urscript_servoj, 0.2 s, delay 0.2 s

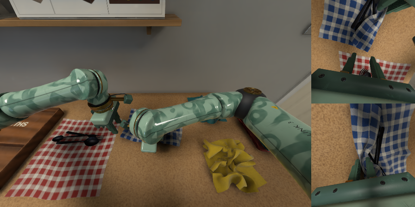R joints 92 9 -93 119 103 -117 62, 391 20 845, 27 1 -96, 96 -6 27, 16. L joints 87 46 -73 124 125 -118 24, 426 161 893, 0 -8 -100, -100 4 0, 39. Torso joints 231. Base. Head 0 46. Camera 195 0 1265, 70 0 -72, 0 -100 0
servoj([1.6010, 0.1629, -1.6262, 2.0776, 1.7902, -2.0505, 1.0831]) # right
rq_move(218) # right
servoj([1.5209, 0.8038, -1.2788, 2.1675, 2.1822, -2.0591, 0.4137]) # left
rq_move(165) # left
set_torso([0.231])
set_base([0.000, 0.000, 0.0000])
set_head([0.0006, 0.7986])

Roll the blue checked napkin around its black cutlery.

servoj([1.6188, 0.1624, -1.6211, 2.0933, 1.8288, -2.0473, 1.0985]) # right
rq_move(207) # right
servoj([1.5250, 0.8020, -1.2761, 2.1507, 2.1880, -2.0626, 0.4011]) # left
rq_move(155) # left
